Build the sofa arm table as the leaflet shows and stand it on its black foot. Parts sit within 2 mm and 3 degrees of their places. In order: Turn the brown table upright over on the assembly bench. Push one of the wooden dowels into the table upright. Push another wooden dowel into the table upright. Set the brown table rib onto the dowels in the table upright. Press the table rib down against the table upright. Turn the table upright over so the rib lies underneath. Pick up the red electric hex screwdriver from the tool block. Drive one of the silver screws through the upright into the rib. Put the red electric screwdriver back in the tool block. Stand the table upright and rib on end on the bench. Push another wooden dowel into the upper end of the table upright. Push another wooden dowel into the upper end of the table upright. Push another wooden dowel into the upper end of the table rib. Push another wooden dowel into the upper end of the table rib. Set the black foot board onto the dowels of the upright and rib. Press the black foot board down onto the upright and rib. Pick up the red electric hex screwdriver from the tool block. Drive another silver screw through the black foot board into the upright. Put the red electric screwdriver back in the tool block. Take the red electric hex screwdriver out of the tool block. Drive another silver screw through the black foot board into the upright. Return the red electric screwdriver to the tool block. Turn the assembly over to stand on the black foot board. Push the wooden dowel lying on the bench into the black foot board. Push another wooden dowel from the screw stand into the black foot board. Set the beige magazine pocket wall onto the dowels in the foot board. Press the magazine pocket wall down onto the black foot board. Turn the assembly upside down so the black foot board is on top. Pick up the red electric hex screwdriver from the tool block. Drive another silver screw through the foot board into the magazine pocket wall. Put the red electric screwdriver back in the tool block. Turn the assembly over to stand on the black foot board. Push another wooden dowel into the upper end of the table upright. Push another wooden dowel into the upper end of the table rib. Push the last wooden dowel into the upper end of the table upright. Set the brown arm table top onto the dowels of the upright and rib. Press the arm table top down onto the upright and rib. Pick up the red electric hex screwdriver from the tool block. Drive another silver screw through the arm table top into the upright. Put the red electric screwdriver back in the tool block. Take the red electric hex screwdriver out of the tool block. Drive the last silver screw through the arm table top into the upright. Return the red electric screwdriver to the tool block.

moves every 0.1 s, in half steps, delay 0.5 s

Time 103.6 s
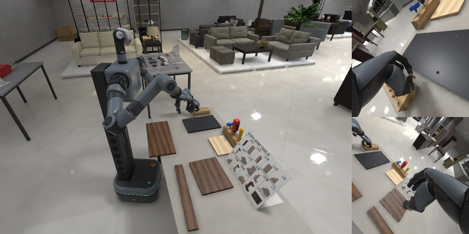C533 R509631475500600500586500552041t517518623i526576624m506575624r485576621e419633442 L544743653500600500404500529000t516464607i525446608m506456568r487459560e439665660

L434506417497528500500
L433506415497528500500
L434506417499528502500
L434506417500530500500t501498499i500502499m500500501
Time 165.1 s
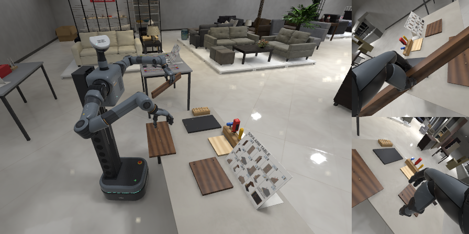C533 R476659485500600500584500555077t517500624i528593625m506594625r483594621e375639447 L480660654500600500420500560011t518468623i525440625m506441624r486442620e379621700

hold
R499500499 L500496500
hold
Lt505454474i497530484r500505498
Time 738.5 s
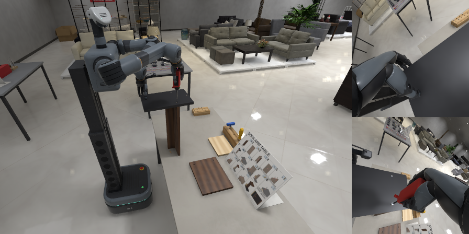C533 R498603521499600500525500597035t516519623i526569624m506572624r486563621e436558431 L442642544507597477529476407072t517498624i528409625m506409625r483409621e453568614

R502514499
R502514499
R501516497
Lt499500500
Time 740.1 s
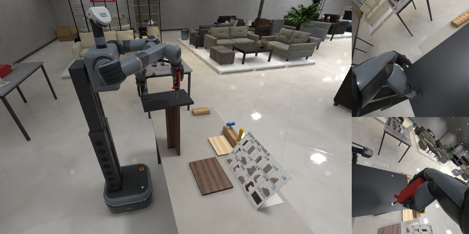C533 R497604521499600500525500597035t516519623i526569624m506572624r486563621e436559431 L442642544507597477529476407073t517498624i528409625m506409625r483409621e453568614

Lt500499500
hold
hold
hold
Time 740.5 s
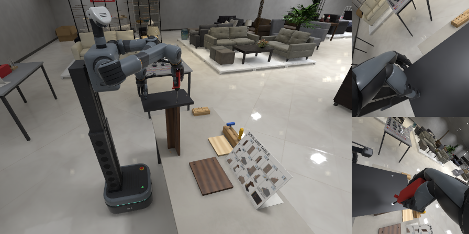C533 R497604521499600500525500597035t515519623i526569624m506572624r486563621e436559431 L442642544507597477529476407073t517498624i528409625m506409625r483409621e453568614

hold
Rt517550478i498472489m499479492
hold
hold
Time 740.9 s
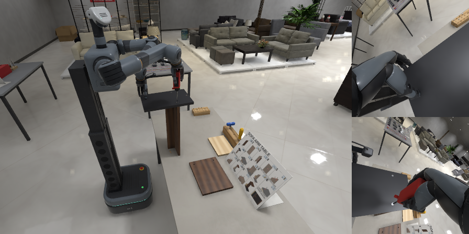C533 R497605521499600500524500597035t515519623i526569624m506572624r486563621e436559431 L442642544507597477529476407072t517498624i528409625m506409625r483409621e453568614

hold
hold
hold
hold
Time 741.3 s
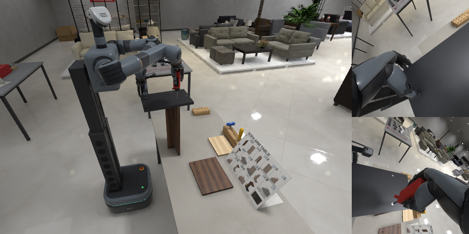C533 R497605521499600500524500597035t515519623i526569624m506572624r486563621e436559431 L442642544507597477529476407072t517498624i528409625m506409625r483409621e453568614

hold
hold
Lt501500500
hold
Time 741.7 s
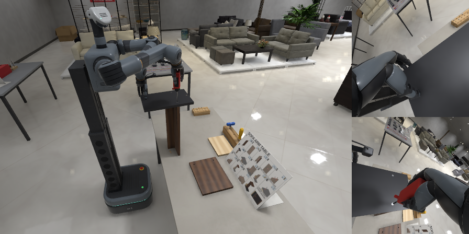C533 R497605521499600500524500597035t515519623i526569624m506572624r486563621e436559431 L442642544507597477529476407072t517498624i528409625m506409625r483409621e453568614

hold
R503508497
hold
Rt520550477m499477491 Lt499501500
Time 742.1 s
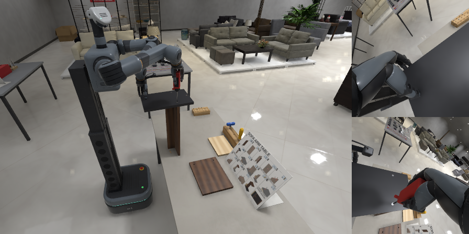C533 R497605521499600500524500597035t515519623i526569624m506572625r486563621e436559431 L442642544507597477529476407073t517497624i528409625m506408625r483409621e453568614

R503510497
R503512497 Li500502500m500502499
hold
Lm500503500
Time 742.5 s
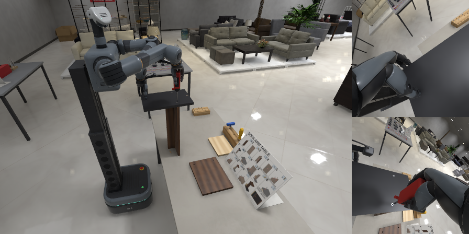C533 R497605521499600500524501597035t512519623i526569624m506573625r486563621e436559431 L442642544507597477529476407074t517498624i528408625m506407625r483409621e453568614

hold
hold
R502512495 Lm500503500
Lt499499501i500502501m500504500
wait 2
Li500503500
hold
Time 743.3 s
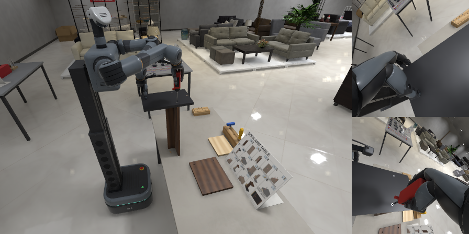C533 R497606521499600500523501597035t511519623i525569624m506574625r486563621e436559431 L442642544507597477529476407074t517498624i528408624m506408624r483409621e453568614

Lt500499499
Lm500504500
hold
hold
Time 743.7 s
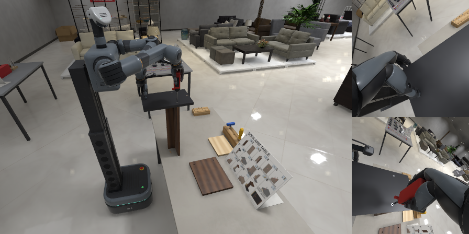C533 R497606521499600500524501597035t511519623i526569624m506574625r486563621e436559431 L442642544508597477529476407073t517498624i528409625m506408624r483409621e453568614

R503514497
hold
hold
R502516495
Lm500505500
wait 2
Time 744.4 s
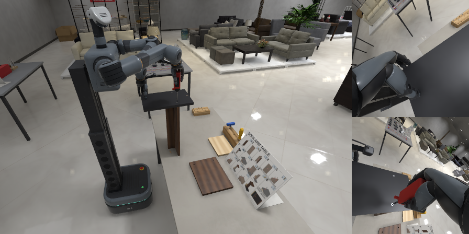C533 R497606521499600500524501597035t511519623i526569624m506574625r486563621e436559431 L442642544507597477529476407073t517498623i528409625m506408624r483409621e453568614

R505518496
hold
R502518495
hold
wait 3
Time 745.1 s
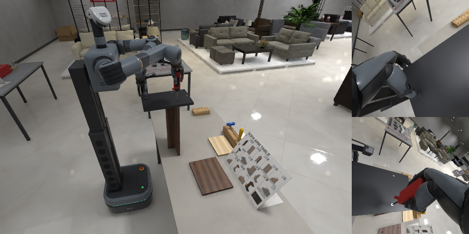C533 R497606521499600500524501597035t511519623i525569624m506574625r486563621e436559431 L442642544507597477529476407073t517498623i528409625m506408625r483409621e453568614

Lt500499501
hold
hold
hold
hold
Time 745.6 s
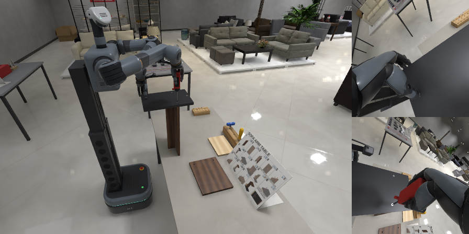C533 R497606521499600500524501597035t511519623i526569624m506574625r486563621e436559431 L442642544507597477529476407073t517498624i528409625m506409625r483409621e453568614

R504520494
hold
Rt510549478m500480493 Lt500499499
hold
hold
R502520495t515548479m500478493 Lt500498500m500504500
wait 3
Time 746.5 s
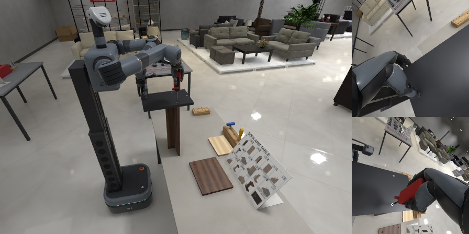C533 R497606521499600500525500597035t508520622i526569624m506574625r486564621e436559431 L442642544508597477529476407073t517498623i528409625m506409625r483409621e453568614

Rt517547479
hold
Lm500503500
Rt518548479
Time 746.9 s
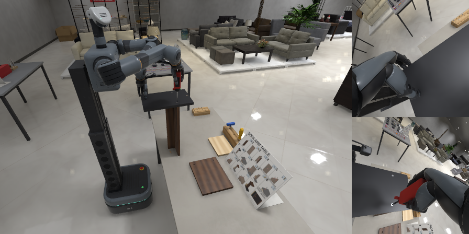C533 R497606521500600500527500596035t507521622i526569624m506575625r486564621e435559431 L442642544507597477529476407072t517498623i528409625m506409625r483409621e454568614

hold
Lt500499501i500501500
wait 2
R501516497499502503500t519548479
R501512497
R502508499499500503500
R502504499
R502500499501502502500 Lt501500499
hold
R499498498
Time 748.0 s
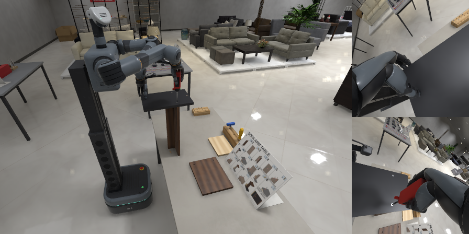C533 R497606521500600500526500597035t509520622i526569624m506575625r486564621e435559431 L442642544507597477529476407072t517497624i528409625m506409625r483409621e453568614

R499498498
Rt518549478i498471489
hold
hold
